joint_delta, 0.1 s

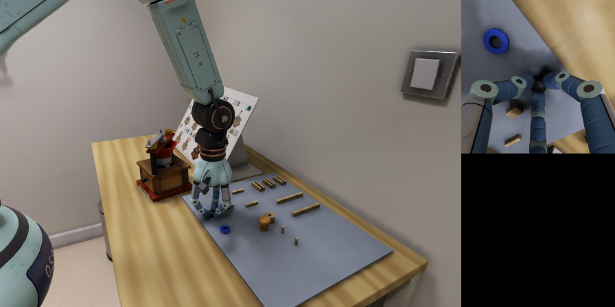R joints -5 41 112 -1 23 -107, 449 43 24, 0 0 -100, -39 92 0, 13, tips 0 -14 146, 13 7 146, -12 7 145. Torso joints 317. Base. Camera 210 -494 428, 43 81 -39, 89 -46 3

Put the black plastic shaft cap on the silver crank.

R498482505500512501487t500514493i481489488m517490489 B500500500
